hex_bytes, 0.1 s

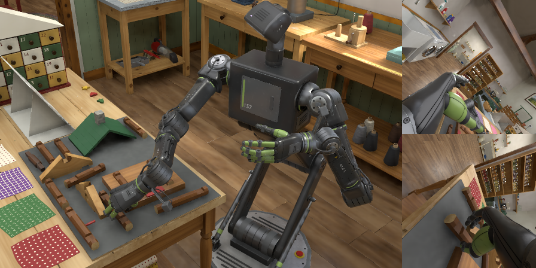R -262 1002 1087, -31 85 43, -81 0 -58, 38, tips 15 21 124, 24 73 125, 6 74 125, -10 40 66, -21 39 60. L 152 686 1064, -91 -3 42, 42 4 91, 96, tips 15 12 123, 21 -106 124, 4 -106 125, -13 -107 122, -28 -104 102. Base. Camera 1049, 0 54 84, 100 0 0

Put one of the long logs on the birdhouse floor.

8198018308008008009BC800800800800800800800800800800800800800800800800800800800800800000800800800800800800800800800800800800800800800800800800
